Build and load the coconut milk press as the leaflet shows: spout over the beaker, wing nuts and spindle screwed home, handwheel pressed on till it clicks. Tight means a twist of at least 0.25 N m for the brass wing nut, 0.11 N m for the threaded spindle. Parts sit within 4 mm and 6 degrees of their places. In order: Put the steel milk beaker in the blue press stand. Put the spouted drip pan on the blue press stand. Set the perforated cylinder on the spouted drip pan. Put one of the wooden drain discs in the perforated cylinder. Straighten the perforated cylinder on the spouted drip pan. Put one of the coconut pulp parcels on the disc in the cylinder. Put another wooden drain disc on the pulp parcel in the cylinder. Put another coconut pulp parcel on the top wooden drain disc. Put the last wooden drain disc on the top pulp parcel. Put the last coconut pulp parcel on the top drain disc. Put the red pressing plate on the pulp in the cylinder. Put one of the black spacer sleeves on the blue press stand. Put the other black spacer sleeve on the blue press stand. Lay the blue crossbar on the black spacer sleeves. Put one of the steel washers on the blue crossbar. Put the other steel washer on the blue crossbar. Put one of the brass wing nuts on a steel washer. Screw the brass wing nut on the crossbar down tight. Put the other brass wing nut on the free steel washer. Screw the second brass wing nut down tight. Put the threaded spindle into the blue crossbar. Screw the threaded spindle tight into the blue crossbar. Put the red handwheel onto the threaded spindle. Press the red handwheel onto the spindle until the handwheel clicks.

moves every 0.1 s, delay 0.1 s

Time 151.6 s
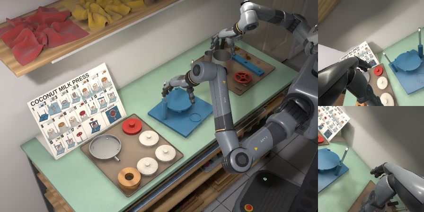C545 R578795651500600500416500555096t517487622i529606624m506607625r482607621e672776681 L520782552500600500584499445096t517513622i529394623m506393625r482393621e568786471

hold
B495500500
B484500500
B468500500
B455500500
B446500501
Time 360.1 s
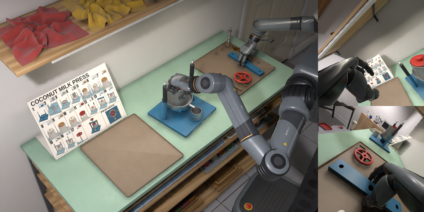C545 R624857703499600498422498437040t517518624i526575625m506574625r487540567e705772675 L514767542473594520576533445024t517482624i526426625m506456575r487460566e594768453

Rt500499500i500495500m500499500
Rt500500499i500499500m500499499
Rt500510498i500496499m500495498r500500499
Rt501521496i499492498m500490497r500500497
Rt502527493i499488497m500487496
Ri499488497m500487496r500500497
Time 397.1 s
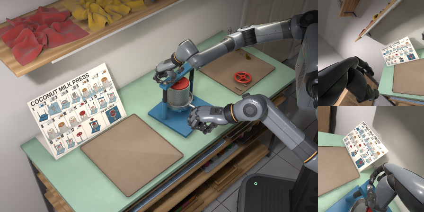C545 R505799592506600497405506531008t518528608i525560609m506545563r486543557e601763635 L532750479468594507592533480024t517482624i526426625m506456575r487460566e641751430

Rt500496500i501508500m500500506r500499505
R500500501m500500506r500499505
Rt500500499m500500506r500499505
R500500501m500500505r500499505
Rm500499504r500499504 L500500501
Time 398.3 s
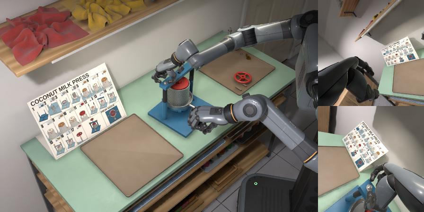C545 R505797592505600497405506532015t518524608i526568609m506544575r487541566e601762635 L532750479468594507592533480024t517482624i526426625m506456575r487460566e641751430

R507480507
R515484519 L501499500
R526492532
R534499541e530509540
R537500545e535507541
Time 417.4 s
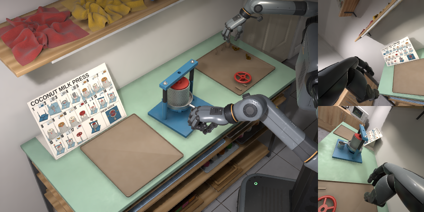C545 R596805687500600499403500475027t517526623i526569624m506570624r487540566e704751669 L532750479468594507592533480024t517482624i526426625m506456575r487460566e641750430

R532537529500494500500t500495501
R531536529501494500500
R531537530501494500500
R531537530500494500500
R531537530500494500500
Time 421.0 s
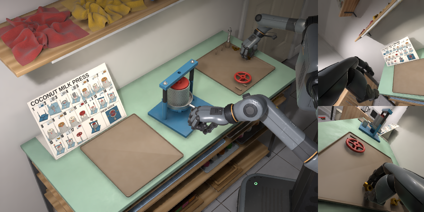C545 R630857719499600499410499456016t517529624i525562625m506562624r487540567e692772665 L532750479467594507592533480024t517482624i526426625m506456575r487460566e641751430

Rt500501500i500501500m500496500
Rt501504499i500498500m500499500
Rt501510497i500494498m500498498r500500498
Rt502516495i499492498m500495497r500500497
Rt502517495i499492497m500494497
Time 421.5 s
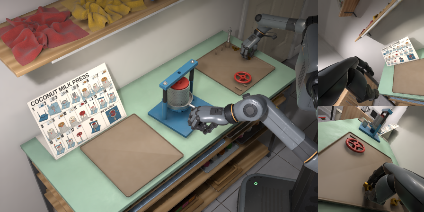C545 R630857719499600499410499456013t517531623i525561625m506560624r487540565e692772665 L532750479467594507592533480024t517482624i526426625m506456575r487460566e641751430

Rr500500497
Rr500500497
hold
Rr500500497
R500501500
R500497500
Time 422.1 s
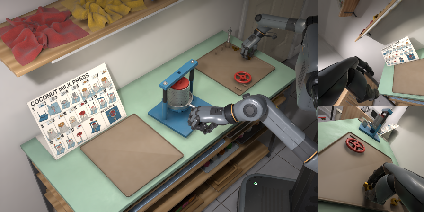C545 R630857719499600499410499456013t517531623i525561624m506559624r487540561e692772665 L532750479467594507592533480024t517482624i526426625m506456575r487460566e641751430

R499493500r500501498
R499486501
R499481499
R492476491r500501498
R484473483500500499500
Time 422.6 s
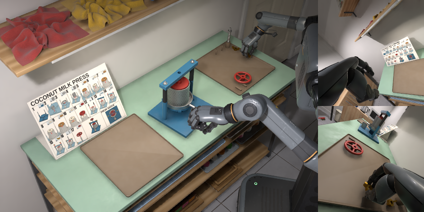C545 R629851718499600499410499456012t517531623i525561624m506559624r487541558e696769665 L532750479467594507592533480024t517482624i526426625m506456575r487460566e641751430

R476470475e516484501
R471468470501500499500
R469468467501500499500
R468467467500500499500
R467467467500500499500
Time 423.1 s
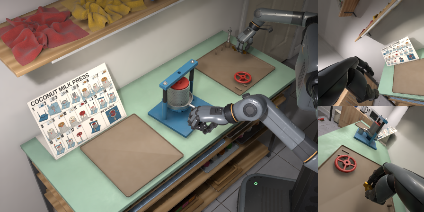C545 R617836705501600501410502456012t517531623i525561624m506559624r486542556e702762666 L532750479468594507592533480024t517482624i526426625m506456575r487460566e641751430

R468467467500500499500
R468468468500500499500
R468468468500500499500
R468467467500499499500e488486511
R468467467501499499500
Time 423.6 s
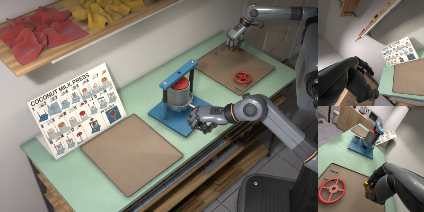C545 R598817686504600501410505456012t517531623i525561624m506559624r486542556e698755671 L532750479467594507592533480024t517482624i526426625m506456575r487460566e641750430

R468467467501500499500
R469468467
R468466467500500499500
R468467468
R467469468500500499500
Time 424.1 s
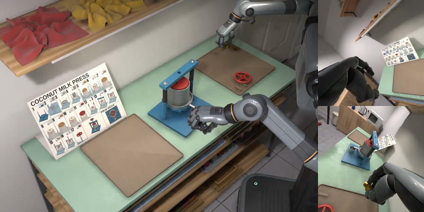C545 R581799668507600503411508456012t517531623i525561624m506559624r487542556e685747678 L532750479467594507592533480024t517482624i526426625m506456575r487460566e641750430

R466471466
R465475464501500500500
R464480462501500499500
R462487461
R461493461
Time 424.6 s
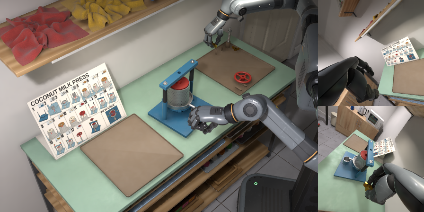C545 R564787652510599504411511456012t517531623i525561624m506559624r486542556e667743682 L532750479467594507592533480024t517482624i526426625m506456575r487460566e641750430

R460497459500500500500
R460498459501500499500
R460499458
R461500459500500500500
R461501459500500500500
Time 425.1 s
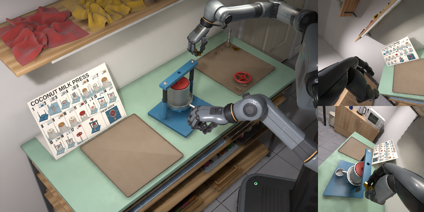C545 R541785628512599505411513456012t517531623i525561624m506559624r486542556e633754673 L532750479467594507592533480024t517482624i526426625m506456575r487460566e641750430

R461500459500500499500
R461500459501499499500
R461500459
R461501459500500500500
R461501459500500500500
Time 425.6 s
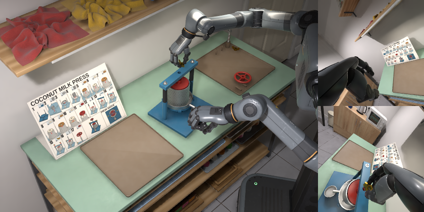C545 R520785607515599507412516456012t517531623i525561625m506559624r486542556e609753654 L532750479468594507592533480024t517482624i526426625m506456575r487460566e641750430

R463502462500500500500
R467505466500500500500
R478512477
R490518489
R497514498
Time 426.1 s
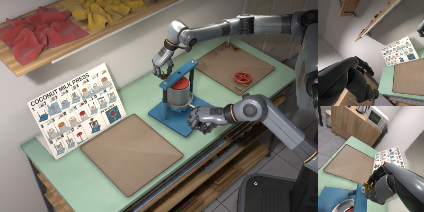C545 R504787591516598508412518456012t517531623i525561625m506559624r486542556e597750638 L532750479468594507592533481024t517482624i526426625m506456575r487460566e641750430

hold
hold
hold
hold
Rt501515496i499491498r500501500
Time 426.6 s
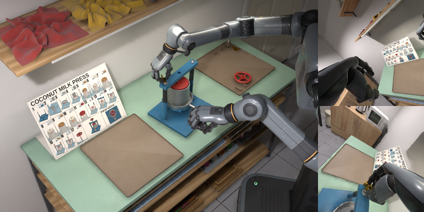C545 R503790590515599507412517456012t517531623i525561625m506559624r486542556e597751636 L532750479467594507592533480024t517482624i526426625m506456575r487460566e641750430

hold
hold
hold
hold
R501501501496501498500
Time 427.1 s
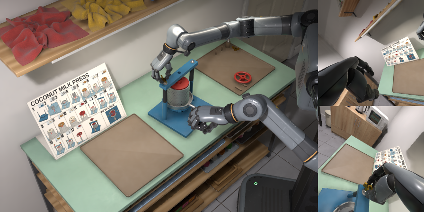C545 R503790590515599507412517456012t516531624i525561625m506560624r486543556e597751637 L532750479467594507592533480024t517482624i526426625m506456575r487460566e641750430

R502502503493502497500
R501504503494502498500
R501505502
R501504500
R501502500
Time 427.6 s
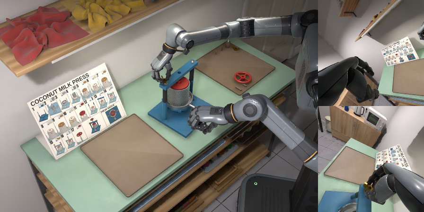C545 R504792591518598499411516457012t516531624i525561625m506560624r486543556e598753637 L532750479468594507592533480024t517482624i526426625m506456575r487460566e641750430

R502501500
R502501501
R501502501
hold
R502501501497500505500
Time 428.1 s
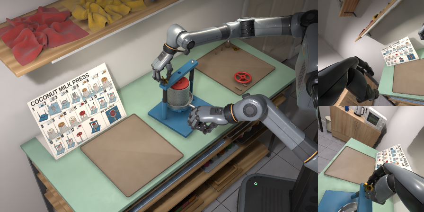C545 R505793591518598499411516456012t515531624i525560625m506560624r486543556e598753638 L532750479468594507592533480024t517482624i526426625m506456575r487460566e641750430

R503502502495499509500t504515495i499491496
R503502502495499510500
R502502501496500509500
R501502500497500505500
R501502500499501501500
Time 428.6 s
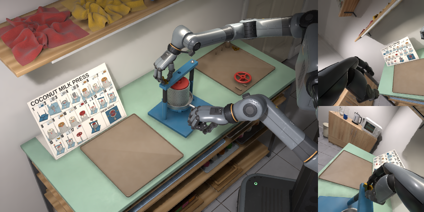C545 R505793591503600492410499455012t516531623i525560624m506559624r486543556e605760645 L532750479468594507592533480024t517482624i526426625m506456575r487460566e641750430

R500502500500507500500e502500503
R500502500500513500500
R500502500500516500500
R500502500500516500500
R500502500500517499500
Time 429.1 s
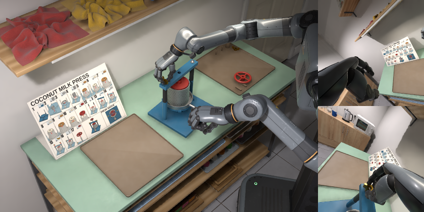C545 R505793591501600491405499470012t516532623i525560624m506560624r486543556e606761645 L532750479467594507592533480024t517482624i526426625m506456575r487460566e641750430

R500502500500517499500
R500502500500517500500
R500502500500517500500
R500502500500517500500
R500502500500515500500
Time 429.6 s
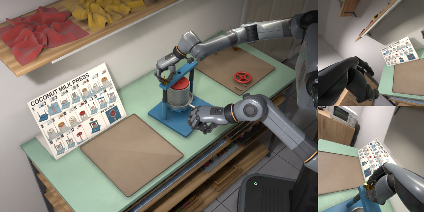C545 R505793591499600491400499503012t516532623i525560624m506560624r486543556e606764642 L532750479467594507592533480024t517482624i526426625m506456575r487460566e641750430

R500501500500510499500
hold
hold
hold
hold
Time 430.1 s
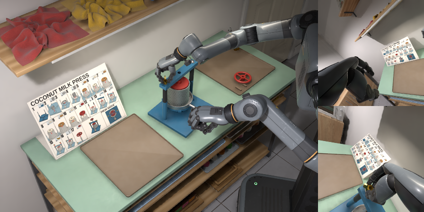C545 R505793591498600491401500514014t516530623i525561625m506560624r486543556e605764641 L532750479467594507592533480024t517482624i526426625m506456575r487460566e641750430

hold
Rt502507498i500496499m500497499
Rt501500500i500499500m500499500
Rt500499500i500501500m500501500
Rt500499500i500502500m500502500
Rt500498500i500502500m500503500
R500501500t500498500i500503500m500503500
Rt500491500i501509500m500510500r500498504
Rt501487500i501514500m500514500r500497506
Rt501483500i502518500m500518500r500498507
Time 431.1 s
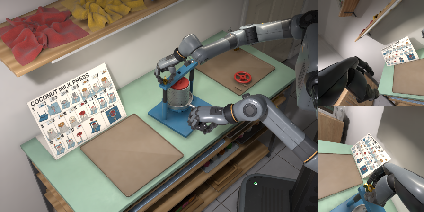C545 R505794591499600491401500515026t516525623i525567624m506568624r487542558e605764641 L532750479468594507592533480024t517482624i526426625m506456575r487460566e641750430

Rt501486500i501515500m500515501r500499506
Rr500500504
Rr500500503
Rm500501500
hold
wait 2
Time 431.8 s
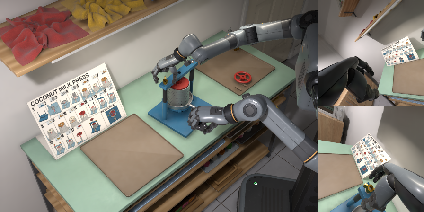C545 R505794591499600491401500515060t517508623i527585625m506585625r487540566e605764641 L532750479468594507592533480024t517482624i526426625m506456575r487460566e641750430

R492497501505500499500
R485493500508500499500
R484494493506500499500
R486499487
R485500488
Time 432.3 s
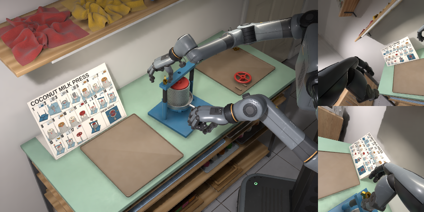C545 R499792589500600499401500515060t517508623i527585625m506585625r487540567e599759634 L532750479468594507592533480024t517482624i526426625m506456575r487460566e641750430

R483500494
R481499502t501502500
R482500508t501504500
R486500514t501506501
R493501519
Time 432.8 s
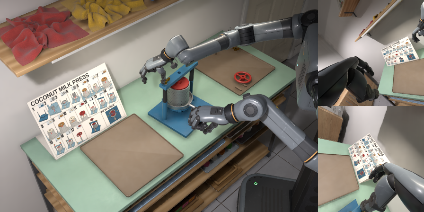C545 R490792590500600499401501514063t518505623i527585625m506585625r487540567e595755627 L532750479467594507592533481024t517482624i526426625m506456575r487460566e641750430

R501500521t499506500
R509500521t498505500e507503520
R515500517e510505523 L501499502
R519502510t497500500
R520502500t497497500 L500500501
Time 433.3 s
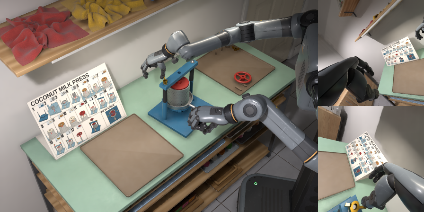C545 R495792598500600499401500515054t518514624i527585625m506585625r487540567e599757636 L532750479468594507592533480024t517482624i526426625m506456575r487460566e641750430

R519501492t497495500
R514500485t498494500 L501500499
R508500480t499493499
R500500479t501494499
R492500480t502494499
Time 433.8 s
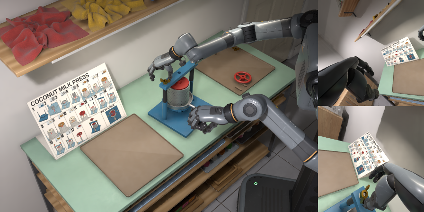C545 R500793592500600499401500515059t513509623i527585625m506585625r487540567e601760636 L532750479467594507592533480024t517482624i526426625m506456575r487460566e641750430

R486499485t503496500
R482499491t504499501
R480499499t505502501
R481500506t505505501
R486500514t504507501 L499500500
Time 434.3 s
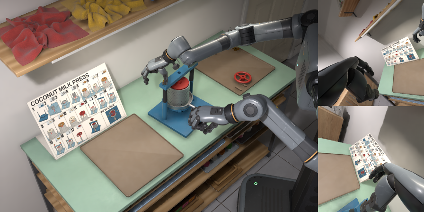C545 R492793588500600499401501514067t518501623i527585625m506585625r487540567e596756628 L532750479467594507592533481024t517482624i526426625m506456575r487460566e641750430

R492500519t501508500
R500500522t499509500
R507501522t498508500 L500499502
R514501517t497505500
R519501511t496502500e511507522
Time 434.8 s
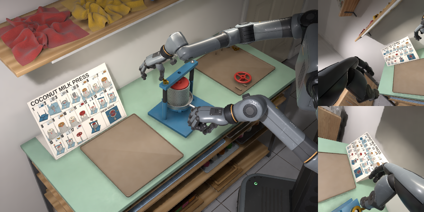C545 R491792597500600499401500515056t521512624i527585625m506585625r487540567e597756632 L532750479468594507592533481024t517482624i526426625m506456575r487460566e641750430

R520501502t495498500
R519501494t496496500
R514501486t497494500
R508500480t499493500 L501500499
R501500478t500493500
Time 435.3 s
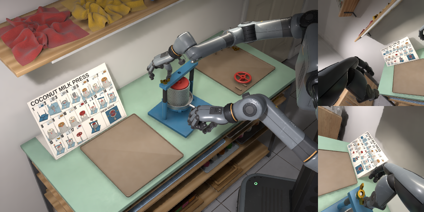C545 R500793595500600499401500515055t515513623i527585625m506585625r487540567e602760639 L532750479468594507592533480024t517482624i526426625m506456575r487460566e641750430

R494500479t501493500
R487499484t503495500
R482499490t504498500
R480499498t505501500
R481500505t505504500
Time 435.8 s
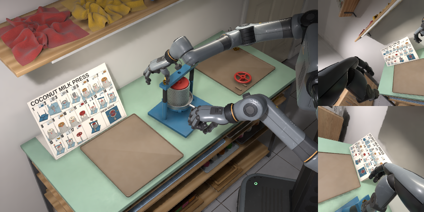C545 R494793588501600499401501514067t515501623i527585625m506585625r487540567e597757629 L532750479467594507592533480024t517482624i526426625m506456575r487460566e641750430

R485500513t503506501
R491500519t501507501
R499500522t500508501
R507501522t498508500
R514501518 L500499502
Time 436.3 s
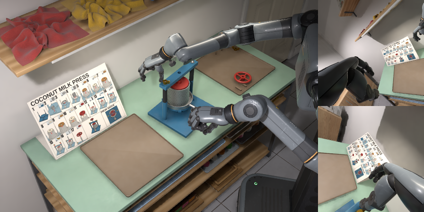C545 R491793595500600499401500514059t521510624i527585625m506585625r487540567e597756631 L532750478468594507592533481024t517482624i526426625m506456575r487460566e641750430

R518501512t496502499e511507522 L500499502
R520501503t496499500e510506518
R519501495t496496500
R515500487t497494500
R509500480t499493500 L501500498
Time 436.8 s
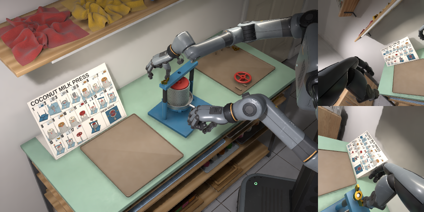C545 R499793597500600499401500515054t516514623i527585625m506585625r487540567e601759639 L532750480468594507592533480024t517482624i526426625m506456575r487460566e641750430

R501500478t500493500
R494500479t501494500
R488500484t503496500
R483499489t504498500
R480499497t505501500
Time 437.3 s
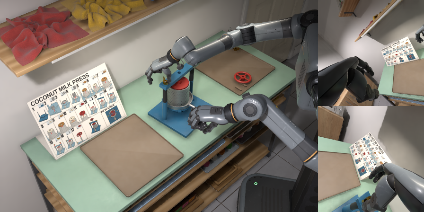C545 R496793588500600499401501514065t514503623i527585625m506585625r487540567e598758631 L532750479467594507592533480024t517482624i526426625m506456575r487460566e641750430

R480499505t504504501
R485500513t503506501
R491500518t502507501
R498500522t500508500
R505500522t499507500 L500500502
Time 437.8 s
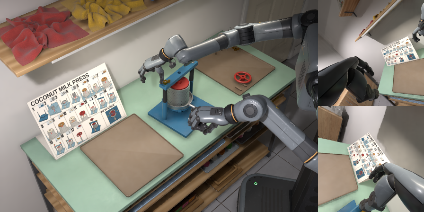C545 R490793592500600499401500514063t520505624i527585625m506585625r487540567e596755628 L532750478467594507592533481024t517482624i526426625m506456575r487460566e641750430

R513501518t497506500 L500500502
R518501513t496502500
R520501505t495499500e511507519
R520501496t496496500
R515502487t497495499
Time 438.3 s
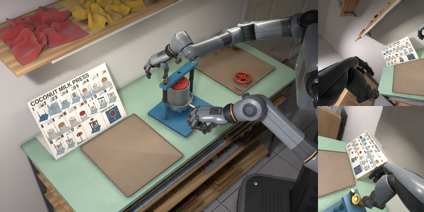C545 R498793598500600499401500515054t516515624i527585625m506585625r487540567e601759639 L532750479468594507592533480024t517482624i526426625m506456575r487460566e641750430

R508501481t498493499 L501500499
R501500479t500493500
R496499480t501493500
R496499487t503495500
Rt504498500
